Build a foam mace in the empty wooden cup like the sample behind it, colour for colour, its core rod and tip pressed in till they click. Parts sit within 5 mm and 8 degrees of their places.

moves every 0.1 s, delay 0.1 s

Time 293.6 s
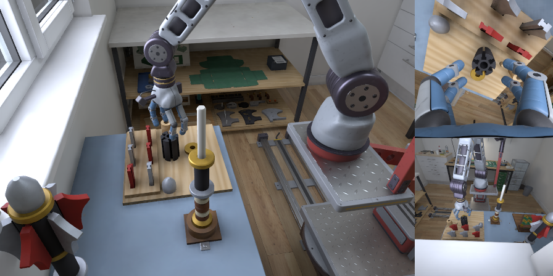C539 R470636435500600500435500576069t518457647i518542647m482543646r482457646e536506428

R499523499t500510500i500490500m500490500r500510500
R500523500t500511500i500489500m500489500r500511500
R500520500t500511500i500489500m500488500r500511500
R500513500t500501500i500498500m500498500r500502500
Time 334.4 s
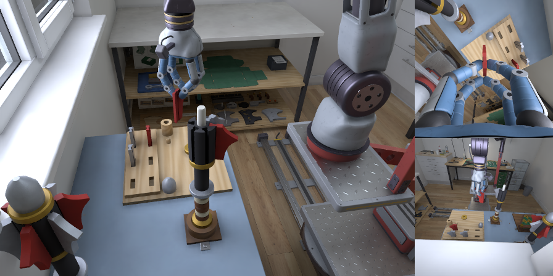C539 R486585407499600499408500539002t518493646i518511645m482504646r482493646e574489419

R529466471499516500500
R528468469499516500500
R528470466500516499500
R527473464500516499500
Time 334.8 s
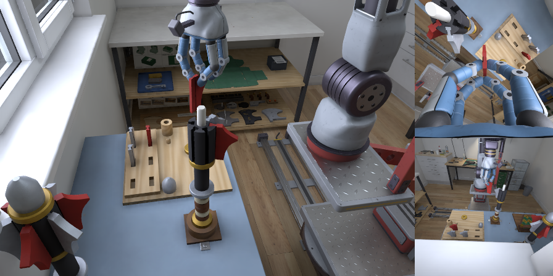C539 R498571395499600499420499560002t518493646i518511645m482504646r482493646e588487420

R522479464500515500500
R516486467499513500500
R508495475499508499500
R502501485499504499500
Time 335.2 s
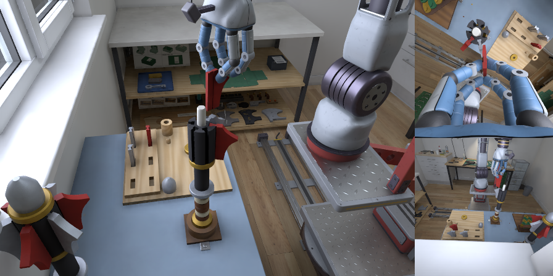C539 R508562380498600500434499575002t518493646i518511645m482504646r482493646e593487421

R498503493
R499501498500501500500
hold
hold
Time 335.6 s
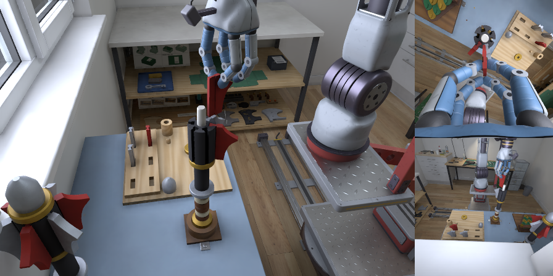C539 R508562376499600499437500578002t518493646i518511645m482504646r482493646e591487420

hold
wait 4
R500496503500497500500
R499492507500493500500
R497491513500485500500
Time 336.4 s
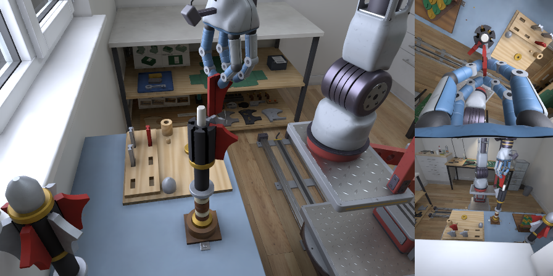C539 R508562376499600499436500577002t518493646i518511645m482504646r482493646e592487420

R494493518500477500500
R491495520500470500500
R487497519500466500500
R482499513500465500500
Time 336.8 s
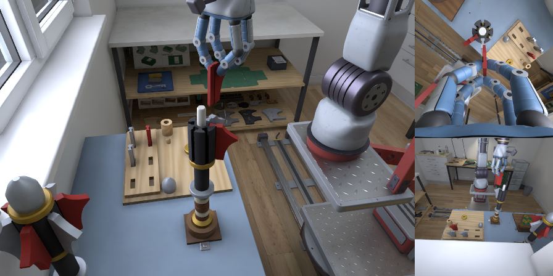C539 R506559383499600499416500554002t518493646i518511645m482504646r482493646e592487421

R480500507500465500500
R478501501500464500500
R478502496500465500500
R480505491500468500500
